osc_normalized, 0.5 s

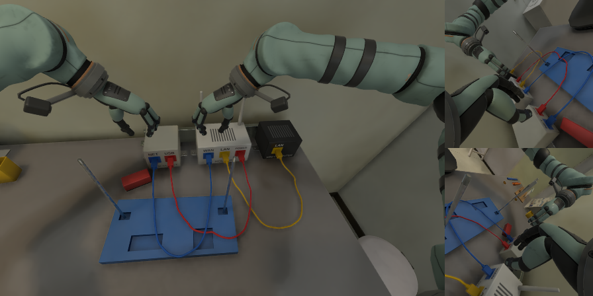R 527 -119 962, 10 2 -99, 10 99 3, 28, tips 13 19 105, 18 60 105, 4 59 105. L 554 40 960, 9 -3 -100, 18 98 -1, 26, tips 13 -20 105, 18 -58 105, 4 -58 105. Base. Camera 218 -27 1249, 63 -25 -73, -29 -96 8

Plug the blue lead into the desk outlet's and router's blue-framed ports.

done
